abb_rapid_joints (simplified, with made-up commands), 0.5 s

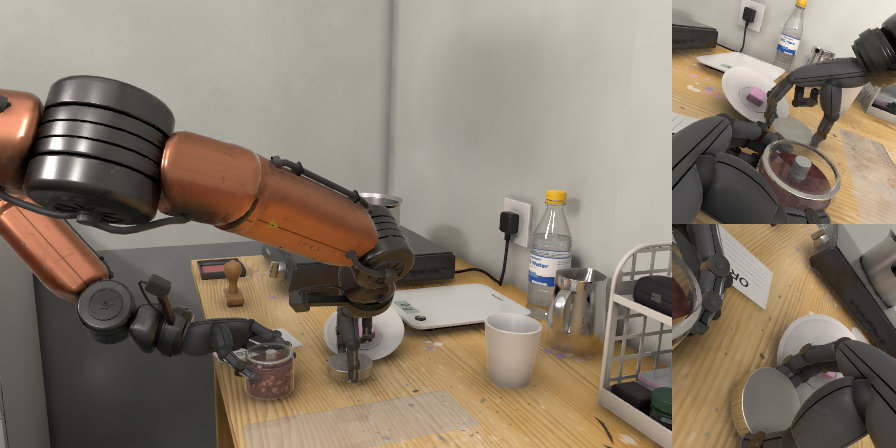R joints 71 73 56 56 -35 48 -74, 492 -523 17, 1 0 -100, 84 54 1, 52, tips 12 8 104, 20 72 105, 4 72 105, -8 36 47. L joints -29 110 31 55 -20 -30 36, 404 -452 33, -16 -91 -38, -99 17 -1, 54, tips 14 -6 104, 19 -71 106, 5 -73 105, -10 -72 102. Torso joints 105. Camera -156 -835 362, 87 45 -21, 46 -89 1
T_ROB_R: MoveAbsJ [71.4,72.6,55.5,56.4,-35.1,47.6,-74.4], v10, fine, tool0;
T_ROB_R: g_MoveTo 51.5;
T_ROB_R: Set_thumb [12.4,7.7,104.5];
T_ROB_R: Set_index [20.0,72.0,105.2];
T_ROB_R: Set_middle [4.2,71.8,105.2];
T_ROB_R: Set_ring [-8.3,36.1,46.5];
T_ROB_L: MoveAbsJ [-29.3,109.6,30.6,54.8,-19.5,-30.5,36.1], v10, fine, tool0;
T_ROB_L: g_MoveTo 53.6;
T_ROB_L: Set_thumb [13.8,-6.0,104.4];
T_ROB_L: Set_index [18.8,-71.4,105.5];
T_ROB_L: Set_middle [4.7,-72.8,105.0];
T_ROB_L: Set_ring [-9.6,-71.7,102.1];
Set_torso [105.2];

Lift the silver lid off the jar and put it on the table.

T_ROB_R: MoveAbsJ [71.4,71.2,55.6,57.3,-34.7,47.9,-73.6], v30, fine, tool0;
T_ROB_R: g_MoveTo 37.1;
T_ROB_R: Set_thumb [15.9,43.8,95.5];
T_ROB_R: Set_index [18.1,51.5,102.2];
T_ROB_R: Set_middle [4.5,54.5,101.2];
T_ROB_L: MoveAbsJ [-29.3,110.1,30.6,54.3,-19.8,-30.1,36.4], v10, fine, tool0;
T_ROB_L: g_MoveTo 38.8;
T_ROB_L: Set_thumb [12.8,-43.0,96.4];
T_ROB_L: Set_index [17.0,-51.5,102.6];
T_ROB_L: Set_middle [4.6,-61.0,103.3];
T_ROB_L: Set_ring [-8.6,-65.7,101.1];
